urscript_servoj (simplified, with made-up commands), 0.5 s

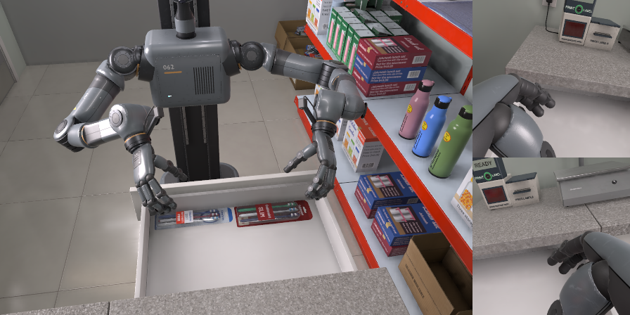R joints 43 44 -30 119 37 -73 95, 632 -58 205, 24 67 -70, 94 -33 0, 85, tips 17 -4 124, 28 97 125, 6 97 124, -17 97 121. L joints 29 77 -14 96 -93 50 -127, 633 260 199, 25 -66 -71, -94 -35 0, 85, tips 17 4 124, 28 -97 125, 6 -97 125, -17 -97 121. Torso joints 461. Camera 1273 8 863, -75 10 -66, 13 99 0
right: servoj([0.7496, 0.7678, -0.5249, 2.0746, 0.6430, -1.2698, 1.6526])
right: rq_move(29)
right: set_thumb([0.017, -0.004, 0.124])
right: set_index([0.028, 0.097, 0.125])
right: set_middle([0.006, 0.097, 0.124])
right: set_ring([-0.017, 0.097, 0.121])
left: servoj([0.5118, 1.3457, -0.2498, 1.6680, -1.6229, 0.8648, -2.2191])
left: rq_move(29)
left: set_thumb([0.017, 0.004, 0.124])
left: set_index([0.028, -0.097, 0.125])
left: set_middle([0.006, -0.097, 0.125])
left: set_ring([-0.017, -0.097, 0.121])
set_torso([0.461])

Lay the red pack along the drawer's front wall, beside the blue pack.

halt
